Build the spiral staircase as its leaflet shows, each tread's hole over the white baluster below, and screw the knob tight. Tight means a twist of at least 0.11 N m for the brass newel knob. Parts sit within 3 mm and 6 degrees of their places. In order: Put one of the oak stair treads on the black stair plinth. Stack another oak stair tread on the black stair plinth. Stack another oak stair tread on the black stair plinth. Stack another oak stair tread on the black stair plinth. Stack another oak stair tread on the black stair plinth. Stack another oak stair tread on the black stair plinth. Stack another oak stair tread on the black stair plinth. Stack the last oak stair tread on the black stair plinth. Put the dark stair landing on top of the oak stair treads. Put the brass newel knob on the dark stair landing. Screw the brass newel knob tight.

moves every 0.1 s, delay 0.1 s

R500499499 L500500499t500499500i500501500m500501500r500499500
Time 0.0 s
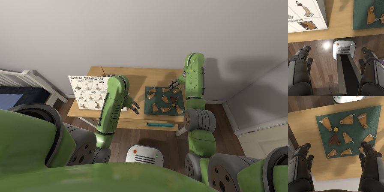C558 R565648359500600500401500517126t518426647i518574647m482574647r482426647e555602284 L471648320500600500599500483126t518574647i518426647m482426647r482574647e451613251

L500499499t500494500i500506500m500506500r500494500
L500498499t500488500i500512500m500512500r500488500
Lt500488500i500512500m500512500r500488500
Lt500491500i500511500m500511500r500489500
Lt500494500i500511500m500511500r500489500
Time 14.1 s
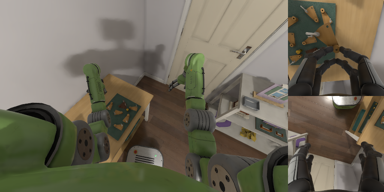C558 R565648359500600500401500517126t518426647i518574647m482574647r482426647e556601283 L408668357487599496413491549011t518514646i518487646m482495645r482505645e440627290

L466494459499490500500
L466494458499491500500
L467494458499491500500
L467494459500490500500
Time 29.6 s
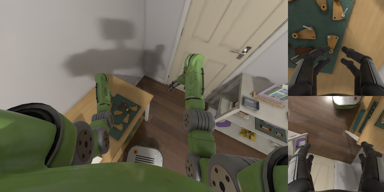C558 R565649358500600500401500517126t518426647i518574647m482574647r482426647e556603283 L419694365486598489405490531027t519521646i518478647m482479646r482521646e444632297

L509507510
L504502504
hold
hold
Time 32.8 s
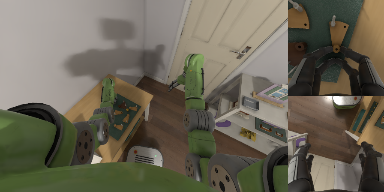C558 R565649359500600500401500517126t518426647i518574647m482574647r482426647e555602284 L421712369487599490405490531012t519515645i518486645m482493646r482504646e443632301

hold
hold
L500486499
L499471498
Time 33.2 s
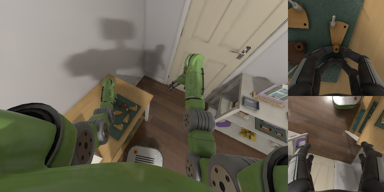C558 R565649358500600500401500517126t518426647i518574647m482574647r482426647e556602283 L421710368486599490405490531012t519514646i518486645m482493646r482503646e444632300

L496459495500498500500
L492455489500494499500
L482459480501489499500
L473468470502484499500
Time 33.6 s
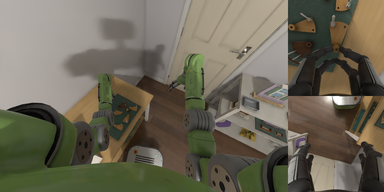C558 R565649358500600500401500517126t518426647i518574647m482574647r482426647e556602283 L418695366488599491404490525012t519514646i518486645m482493646r482503646e443633296

L467475464502480499500
L465480462501479499500
L464483461501479499500
L465484461501479499500
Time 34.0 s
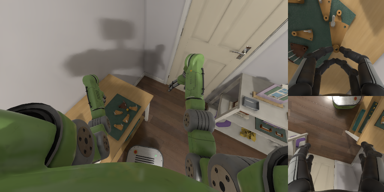C558 R565649359500600500401500517126t518426647i518574647m482574647r482426647e556602284 L403684349492599492401492493012t519514646i518486645m482493646r482503646e439635284

L465485460500478499500
L464485459500478499500
L464486459500478499500
L464486459500478499500
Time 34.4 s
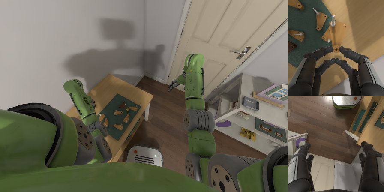C558 R565649359500600500401500517126t518426647i518574647m482574647r482426647e556602284 L388678332497600492408494462012t519514646i518486645m482493646r482503646e435634278

L464486458500478499500
L464486458500478499500
L465487458499478499500
L465487458499479500500
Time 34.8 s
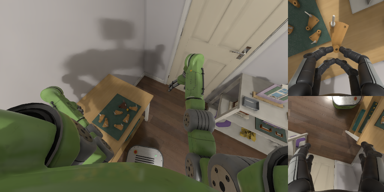C558 R565649359500600500401500517126t518426647i518574647m482574647r482426647e556602284 L374673317501600492422496437012t519514646i518486645m482493646r482503646e431633274

L465487458499479500500
L466486458499479499500
L466486458499478499500
L466487458498479499500
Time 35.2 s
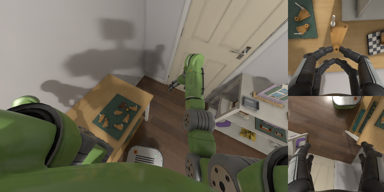C558 R565649359500600500401500517126t518426647i518574647m482574647r482426647e556602284 L359668299506600492446496416012t519514646i518486645m482493646r482503646e423628271

L466488457498479499500
L467488457498479499500
L468490457498479500500
L469491458498479500500
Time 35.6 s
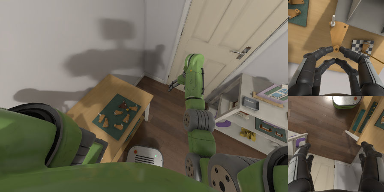C558 R566649359500600500401500517126t518426647i518574647m482574647r482426647e556602284 L343663279511599492479495402012t519514646i518486645m482493646r482503646e408620265

L471492461498481500500
L475493466498483500500
L481495473498487500500
L486496480498491500500
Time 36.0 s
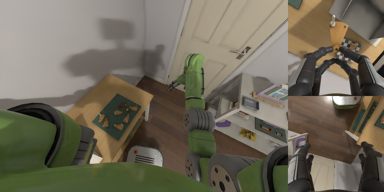C558 R566649359500600500401500517126t518426647i518574647m482574647r482426647e556602284 L333661266514599493502493400012t519514646i518486645m482493646r482503646e400616262

L493497489499495500500
L499498496
hold
hold
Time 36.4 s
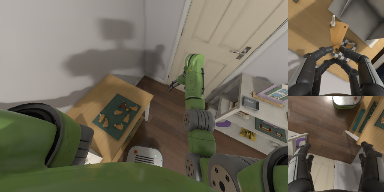C558 R566649359500600500401500517126t518426647i518574647m482574647r482426647e556603284 L330660262515599493508491401012t519514646i518486645m482493646r482503646e395615260

hold
hold
B496502499
B486506498
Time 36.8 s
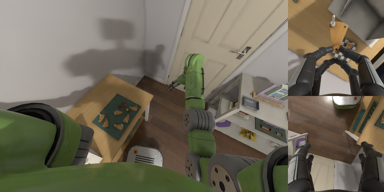C558 R566649359500600500401500517126t518426647i518574647m482574647r482426647e556602284 L329660262514599492508491401012t519514646i518486645m482493646r482503646e395615259

B472511497
B459516497
B450520497
B448522496
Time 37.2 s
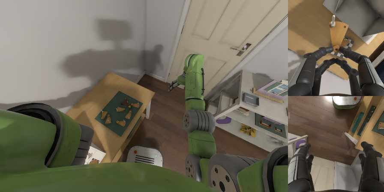C558 R565649357500600500401500517126t518426647i518574647m482574647r482426647e555602281 L329659260514599492508491401012t519514646i518486645m482493646r482503646e394614257

B452520496
B460516497
B472511498
B488505499
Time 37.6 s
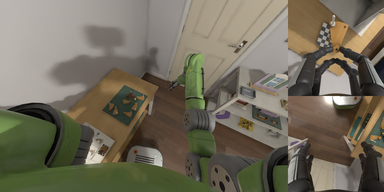C557 R567648360501600501401500517126t518426647i518574647m482574647r482426647e559603288 L331661264515599493508492401012t519514646i518486645m482493646r482503646e398615263

hold
hold
hold
hold
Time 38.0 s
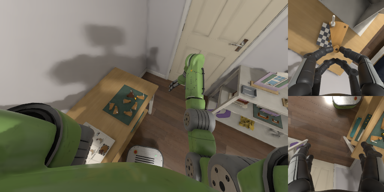C558 R566650358500600500401500517126t518426647i518574647m482574647r482426647e555602283 L329659262514599492508491401012t519514646i518486645m482493646r482503646e395615258

hold
hold
hold
hold
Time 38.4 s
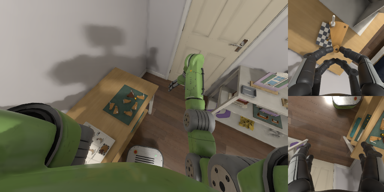C558 R566648359500600500401500517126t518426647i518574647m482574647r482426647e557603285 L330660263515599493508492401012t519514646i518486645m482493646r482503646e396615261

hold
L506500506500499499500
L509502511500498499500
L509503511500498499500
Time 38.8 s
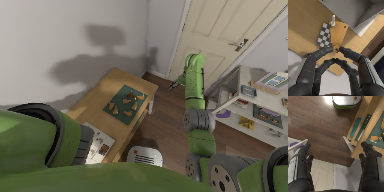C558 R566649359500600500401500517126t518426647i518574647m482574647r482426647e556602284 L331660265515599493510491401012t519514646i518486645m482493646r482503646e396615260

L508502509500499498500
L506501507500499498500
L504501505
L503503502t500483492i500523490
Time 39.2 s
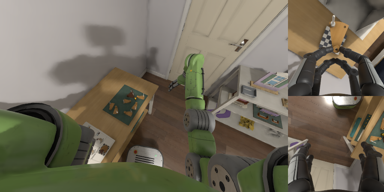C558 R566649359500600500401500517126t518426647i518574647m482574647r482426647e556603284 L334661269518598493511491401012t519514646i518486645m482493646r482503646e398614262

L502504499e500501500
L501504498e500500499
L501505498e500500499
L501507498e500502500
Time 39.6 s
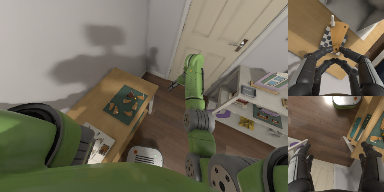C558 R566650359500600500401500517126t518426647i518574647m482574647r482426647e556603284 L334664269518598493511491401011t519513645i518486646m482493646r482503646e398615262

L501510498i500524488e501505500
L501507500e501504500
L502504500e502501500
Re500500500 L502502501e502498500
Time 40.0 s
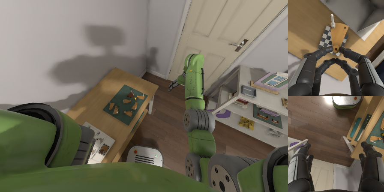C558 R566649359500600500401500517126t518426647i518574647m482574647r482426647e556603284 L334667269518598492511490401011t519514645i518486645m482493646r482503646e399616262

Re500502500 Le501498500
L501501500
L501502499
L501502499
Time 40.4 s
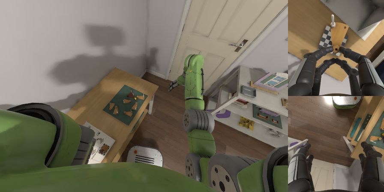C558 R566650359500600500401500517126t518426647i518574647m482574647r482426647e556604285 L334668269518598493511491401011t519514645i518486645m482493646r482503646e398616262

L502502500
hold
hold
hold
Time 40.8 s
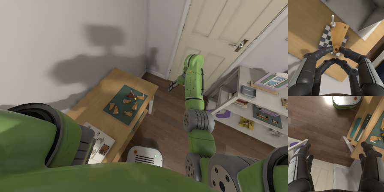C558 R566650359500600500401500517126t518426647i518574647m482574647r482426647e556604285 L334669269518598493511491401011t519514645i518486645m482493646r482503646e399616262

L502504500501499500500
L503510500
L503515500500499500500
L502520500
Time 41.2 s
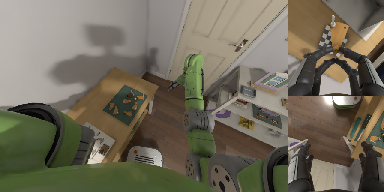C558 R566650359500600500401500517126t518426647i518574647m482574647r482426647e556604285 L334672269518598493512491401011t518514645i518486645m482493646r482503646e399618262

L502527501499500499500e501514501
L502530501
L502530500
L502526500
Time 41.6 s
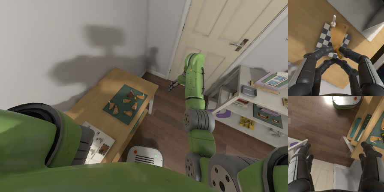C558 R566648359500600500401500517126t518426647i518574647m482574647r482426647e557603285 L334683269519598492511489401012t518514646i518487645m482493646r482503646e398621262

L502521500
L502515500500499500500
L502510500
L502507500
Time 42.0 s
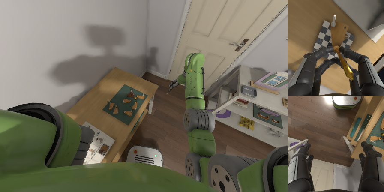C558 R566648359500600500401500517126t518426647i518574647m482574647r482426647e556603285 L334690269520598492512489401012t518514646i518487645m482493646r482503646e398623263

L503506501501502500500
L502506501501503500500
L502507501501503500500
L502507501500502500500
